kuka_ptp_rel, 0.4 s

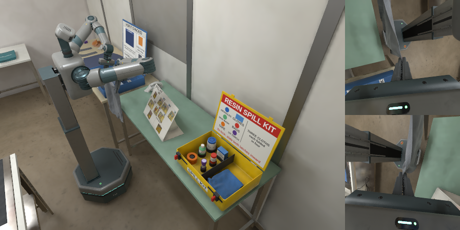R joints 100 30 -106 136 -70 69 10, 307 -88 1106, -38 5 -93, 93 -1 -38, 3. L joints 118 36 -123 139 -61 61 -6, 308 155 1135, -37 -4 -93, -93 1 37, 2. Torso joints 854. Base. Camera -166 -1659 2094, 43 65 -63, 82 -57 -4

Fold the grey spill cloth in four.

R: PTP_REL {A1 0.02, A2 0.24, A3 -0.03, A4 0.13, A5 -0.64, A6 -0.15, A7 -0.03}
R: GRIP(5.9)
L: PTP_REL {A1 0.03, A2 0.09, A3 -0.07, A4 -0.03, A5 -0.52, A6 -0.13, A7 0.05}
L: GRIP(0.4)
